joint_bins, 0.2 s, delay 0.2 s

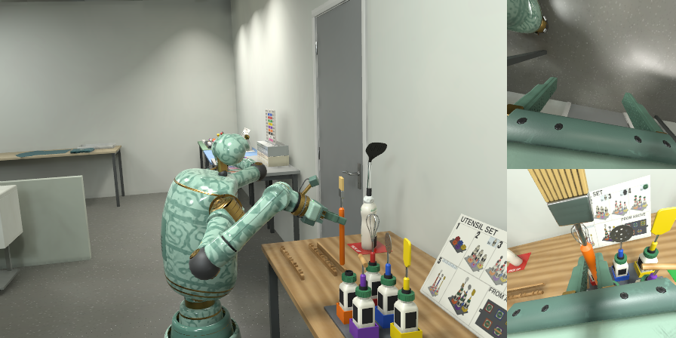R joints 137 119 -83 122 -109 76 -17, 415 -541 1115, 91 0 -42, 0 -100 -1, 15. L joints 109 34 75 94 40 128 5, 196 676 965, 0 0 -100, 0 100 0, 110. Torso joints 207. Base. Camera -64 -1811 1502, 17 97 -16, 98 -18 -5

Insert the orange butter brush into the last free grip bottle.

131 130 121 126 129 124 124 0 129 128 128 128 128 128 128 255 128 128 128 128
